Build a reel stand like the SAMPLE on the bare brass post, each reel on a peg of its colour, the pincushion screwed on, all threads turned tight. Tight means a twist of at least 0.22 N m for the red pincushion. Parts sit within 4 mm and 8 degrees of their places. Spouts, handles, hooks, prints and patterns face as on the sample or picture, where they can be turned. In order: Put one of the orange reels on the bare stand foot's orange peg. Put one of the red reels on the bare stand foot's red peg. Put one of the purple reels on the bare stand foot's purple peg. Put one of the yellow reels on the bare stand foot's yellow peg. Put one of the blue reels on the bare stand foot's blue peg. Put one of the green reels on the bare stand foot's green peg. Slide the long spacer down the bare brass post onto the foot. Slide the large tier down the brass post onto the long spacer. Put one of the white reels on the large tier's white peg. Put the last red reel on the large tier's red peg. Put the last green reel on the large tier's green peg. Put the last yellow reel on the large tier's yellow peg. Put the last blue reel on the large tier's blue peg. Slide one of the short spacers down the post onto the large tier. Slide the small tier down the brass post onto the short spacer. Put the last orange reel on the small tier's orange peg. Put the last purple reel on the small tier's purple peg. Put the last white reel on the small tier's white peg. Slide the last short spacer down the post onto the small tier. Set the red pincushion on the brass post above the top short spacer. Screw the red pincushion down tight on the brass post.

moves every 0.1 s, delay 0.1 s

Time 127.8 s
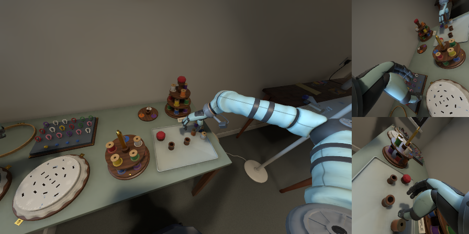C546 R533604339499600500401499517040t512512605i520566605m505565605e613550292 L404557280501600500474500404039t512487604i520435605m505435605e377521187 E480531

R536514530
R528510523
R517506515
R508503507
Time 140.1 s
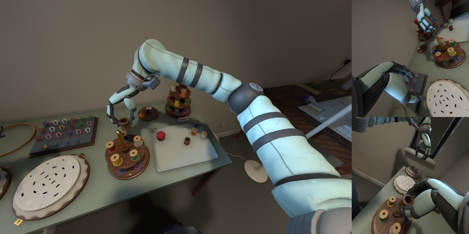C546 R464565306508594466402500478021t513522604i520556605m505556605e553541315 L404557280501600500474500404039t512487604i520435605m505435605e378521187 E480531

R490499495
hold
hold
hold
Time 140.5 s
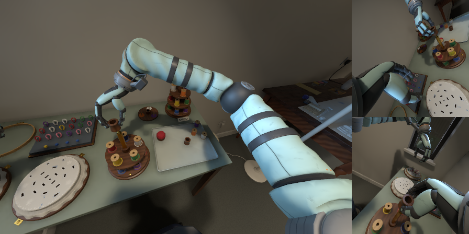C546 R461565305507594466402500479021t513522604i520556605m505556605e550541315 L404557280501600500474500404039t512487604i520435605m505435605e377521187 E480531

hold
hold
Rt500515496m500494498
R503499499
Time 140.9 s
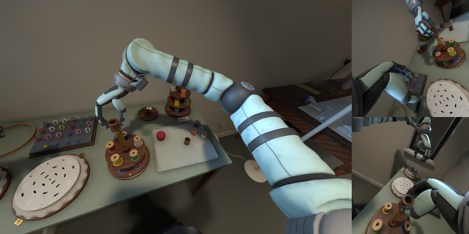C546 R461565305507594466402500479021t513522604i520556605m505556605e550541315 L404557280501600500474500404039t512487604i520435605m505435605e378521187 E480531

hold
hold
hold
R502499500501501500500
R503501501502501501500
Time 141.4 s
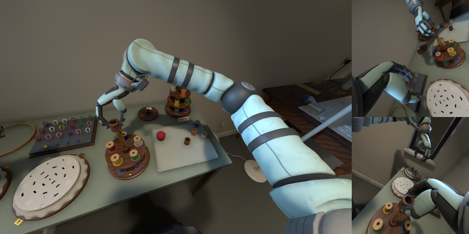C546 R461565305507594467402500479021t512522604i520556605m505556605e551541315 L404557280501600500474500404039t512487604i520435605m505435605e377521187 E480531

R503503500502500502500
R502504500
R501504500
R501504499
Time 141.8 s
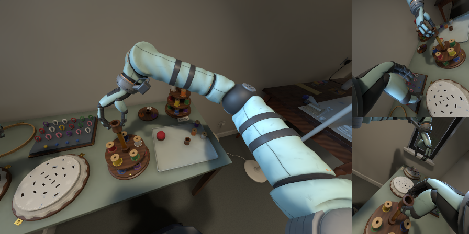C546 R461567306505595469402499479021t512522604i520556605m505556605e552543315 L404557280501600500474500404039t512487604i520435605m505435605e377521187 E480531

R502505499
R502504499
R501504499
R501504499
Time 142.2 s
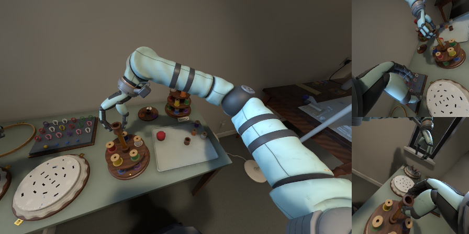C546 R462570306505595469402499479021t512522604i520556605m505556605e552544315 L404557280501600500474500404039t512487604i520435605m505435605e378521187 E480531

R501504499
hold
hold
hold
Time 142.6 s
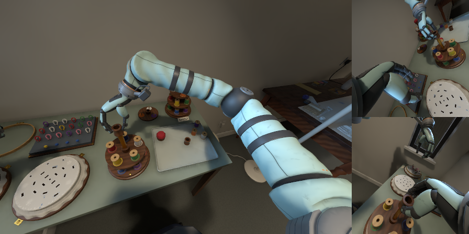C546 R461572306505595469402499479021t512522604i520556605m505556605e552546315 L404557280501600500474500404039t512487604i520435605m505435605e377521187 E480531

R502508500
R502519500
R501528500
R501534499
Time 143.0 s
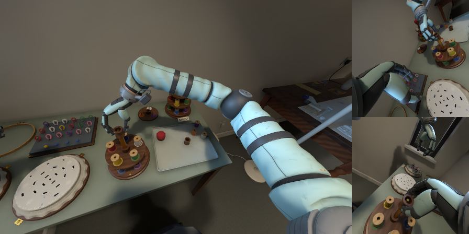C546 R462576306506595469402499479021t512522604i520556605m505556605e553548315 L404557280501600500474500404039t512487604i520435605m505435605e377521187 E480531

R502535499
R502530499t502511497i499493498m500495498
R501519499t501504499i500498499m500498499
R501508500t500499500i500501500m500501500
